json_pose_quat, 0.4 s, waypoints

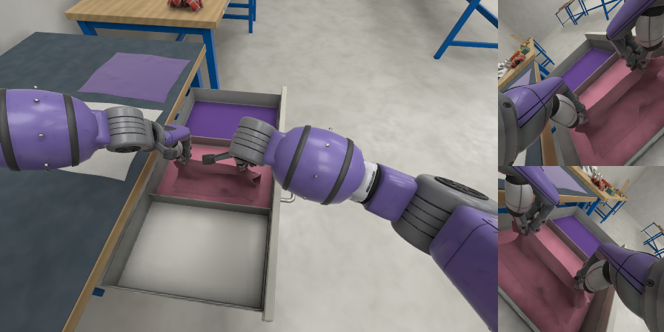R 516 62 790, -3 -1 -100, 97 22 -3, 0, tips 14 40 125, 22 50 126, 4 50 125, -13 47 122. L 522 219 789, -3 1 -100, -97 24 3, 0, tips 15 -40 125, 22 -51 126, 5 -50 125, -13 -47 122. Base. Head 6 54. Camera 166 7 1279, 58 6 -81, 10 -99 0
{"right": {"position": [0.516, 0.062, 0.790], "rotation": [0.010, -0.624, -0.781, 0.014], "gripper": 0.000, "thumb": [0.014, 0.040, 0.125], "index": [0.022, 0.050, 0.126], "middle": [0.004, 0.050, 0.125], "ring": [-0.013, 0.047, 0.122]}, "left": {"position": [0.522, 0.219, 0.789], "rotation": [0.007, 0.617, -0.787, -0.012], "gripper": 0.000, "thumb": [0.015, -0.040, 0.125], "index": [0.022, -0.051, 0.126], "middle": [0.005, -0.050, 0.125], "ring": [-0.013, -0.047, 0.122]}, "base": [0.000, 0.000, 0.000], "head": [0.101, 0.949]}

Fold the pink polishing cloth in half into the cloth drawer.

{"right": {"position": [0.536, 0.059, 0.760], "rotation": [0.006, -0.624, -0.781, 0.011], "thumb": [0.018, 0.071, 0.111], "index": [0.019, 0.031, 0.116], "middle": [0.005, 0.042, 0.121]}, "left": {"position": [0.543, 0.216, 0.759], "rotation": [0.007, 0.617, -0.787, -0.010], "thumb": [0.018, -0.070, 0.110], "index": [0.019, -0.032, 0.117], "middle": [0.005, -0.041, 0.121]}}
